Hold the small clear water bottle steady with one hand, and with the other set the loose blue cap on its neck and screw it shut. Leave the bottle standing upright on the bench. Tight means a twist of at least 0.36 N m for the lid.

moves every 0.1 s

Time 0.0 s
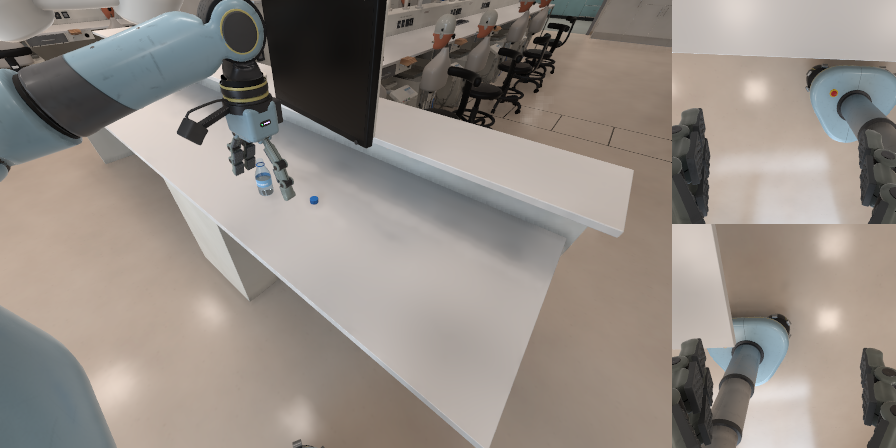C544 R618570270500600501573500432104e569540215 L469570350499600501574501433104e405528306

hold
R500501500 L500501500
R500504500e500505500 L500504500e500505500
R500509500e500510500 L500509499e500510500
R499514499e500515500 L500514499e499514500
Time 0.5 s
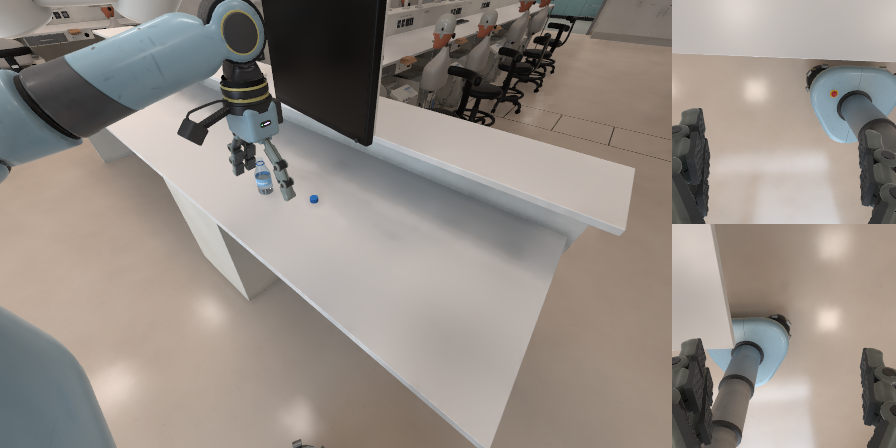C544 R619570270500600501573500432104e569540215 L469570350499600501574501433104e405529305

R499518500e500518500 L500518500e500518500
R500523500e499521499 L500522500e500521499
R500527500e499522499 L500526500e501524498
R500525499e499522499 L500525500e501523498
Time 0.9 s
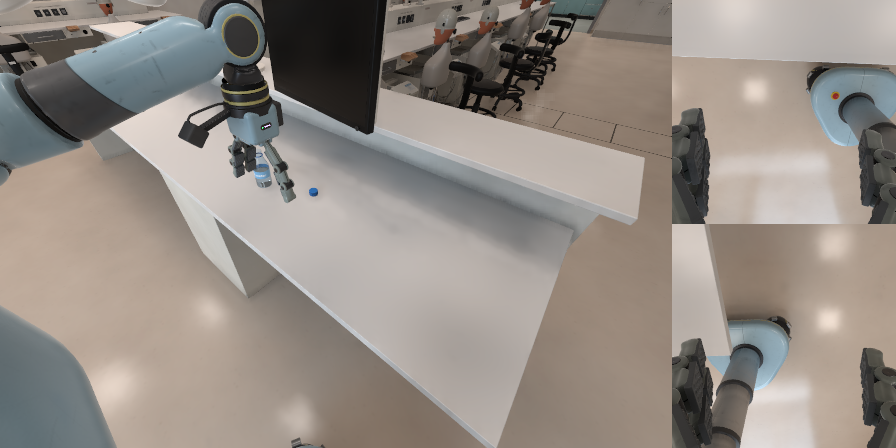C544 R619571270500600501573500432104e569541214 L469571350500600500574501433104e405530305

R500522499e500522499 L500522500e500521499
R500520499e500521500 L500519499e499520500
R499520499e500521500 L500519499e499520501
R499520500e500521501 L500520500e499520501
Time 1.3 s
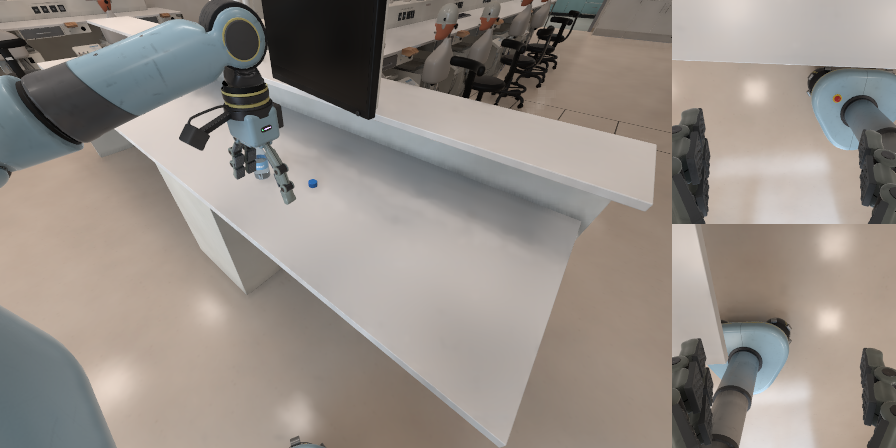C544 R618572270500600500573500432104e568541214 L469572350499600500574501433104e405529305

R500522500e500521501 L500521500e500521500
R500521500e501521500 L500520500e500520501
R500522499e500521500 L500521500e500521500
R500521499e500521500 L500520500e499520501
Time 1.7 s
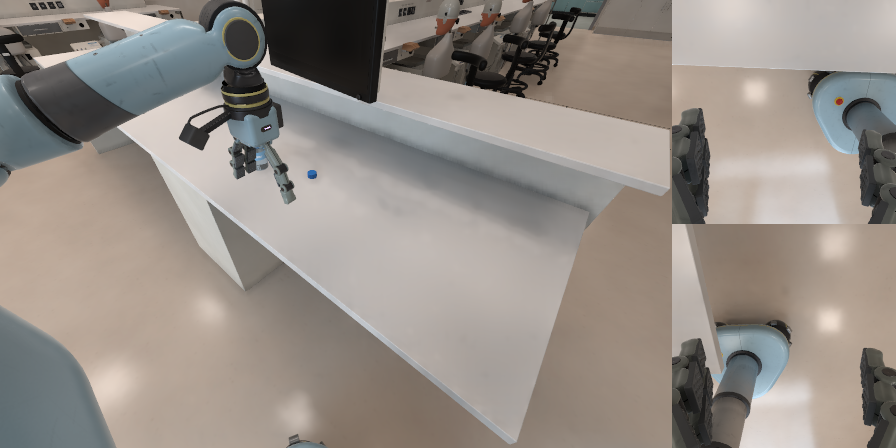C544 R618572270500600501573501432104e568541214 L469572350499600500574501433104e405529305

R499521499499500501500e501521501 L499519499e499520501
R499522500e501521501 L499520499e499520501
R500522500e500522500 L500521500e499521501
R500522499e500523500 L500521500e500521501
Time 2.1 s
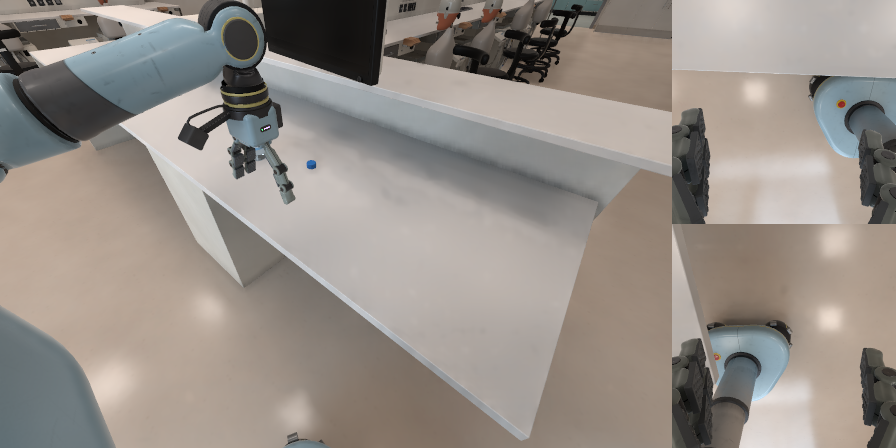C544 R618573270499600500573501432104e568541214 L469572350499600500574501433104e404529305

R500523499e500523500 L500521500e500521501
R499523499e499523500 L500521500e499521501
R499524499e499523500 L500522500e500521501
R499524499e500522500 L500521500e499520501
